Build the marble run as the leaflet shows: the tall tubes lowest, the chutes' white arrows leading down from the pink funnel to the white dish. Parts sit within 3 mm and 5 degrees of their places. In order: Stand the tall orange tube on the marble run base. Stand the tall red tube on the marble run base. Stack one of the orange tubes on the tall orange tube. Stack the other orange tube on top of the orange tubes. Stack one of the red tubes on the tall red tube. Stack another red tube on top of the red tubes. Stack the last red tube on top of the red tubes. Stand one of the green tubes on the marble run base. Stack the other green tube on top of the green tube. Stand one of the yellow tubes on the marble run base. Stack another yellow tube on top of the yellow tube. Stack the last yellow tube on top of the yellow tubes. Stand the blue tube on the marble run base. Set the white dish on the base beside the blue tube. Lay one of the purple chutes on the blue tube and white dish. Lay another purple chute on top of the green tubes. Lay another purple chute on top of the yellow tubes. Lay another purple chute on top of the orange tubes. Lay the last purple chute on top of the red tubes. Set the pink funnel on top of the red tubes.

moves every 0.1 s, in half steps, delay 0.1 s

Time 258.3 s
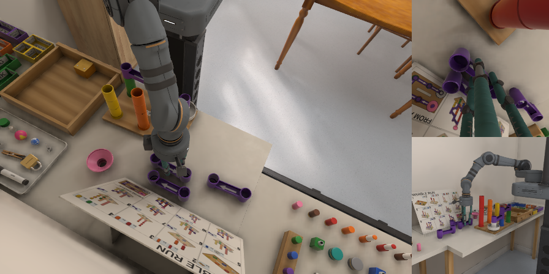C560 R491687330500600500544500590039e473569364

hold
R500500500500500500493
R500500500500500500504
hold
hold
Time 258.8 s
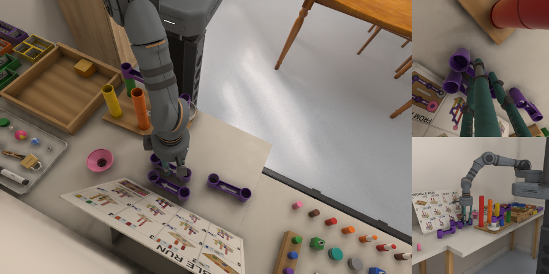C560 R491687330500600500544500590038e473568364

R500476500
R500448500
R498422502500498500500
R492408505500494500500
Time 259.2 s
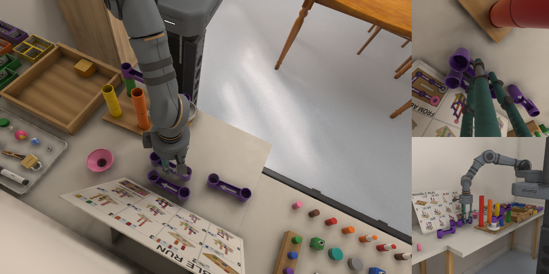C560 R491680330500600500544500590038e471561366

R481402512500488500500
R470404519502482500500
R456410526502474502500
R445418531502468502500
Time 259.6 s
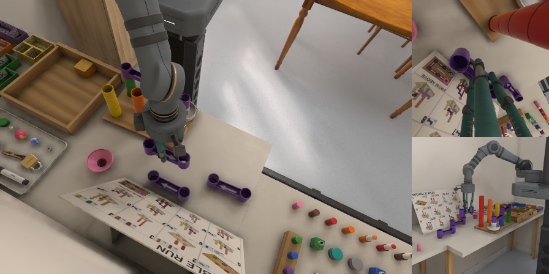C560 R486659333501600499534501594038e464544374

R439424537502462502500
R434432542504458502500
R433438548504454502500
R433444552502452500500
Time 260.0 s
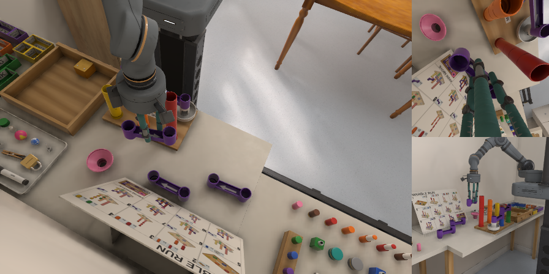C560 R474644340500600499509501600038e456533383

R430450560502448500500
R432458568502446502500
R435472575502444502500
R443486581502442502500
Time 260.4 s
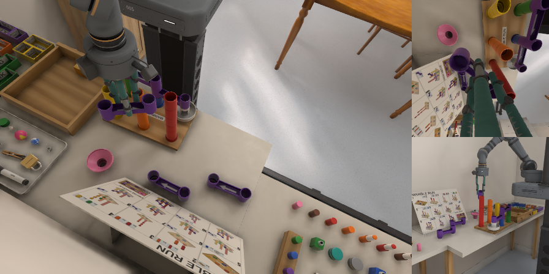C560 R460633353500600499470501596038e445522398

R448500590504440502500
R456510594504442502500
R461522595502444500500
R468530592502446500500
